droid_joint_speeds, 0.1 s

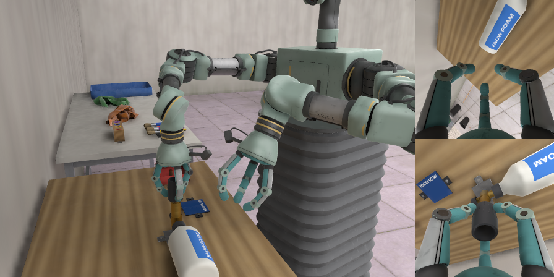R joints 97 10 -111 75 -103 87 -160, 560 -30 990, -1 0 -100, 96 29 -1, 35, tips 0 -26 145, 23 12 146, -21 13 146. L joints 85 49 -81 121 -152 105 -98, 540 223 1073, 50 0 -87, -63 -69 -36, 42, tips 0 29 146, 25 -14 147, -25 -14 147. Torso joints 445. Base. Camera 968 776 1433, -51 -80 -31, -84 54 -1

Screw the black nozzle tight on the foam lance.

[-0.06, 0.02, 0.11, 0.00, -0.12, 0.09, 2.04, 0.86, 0.000, 0.000, 0.000, -0.008, -0.004, -0.017, 0.008, -0.007, -0.020, 0.00, 0.00, 0.00, 0.00, 0.00, 0.00, 0.00, 0.70, 0.000, 0.000, 0.000, 0.000, 0.000, 0.000, 0.000, 0.000, 0.000, 0.000, 0.000, 0.000, 0.00]
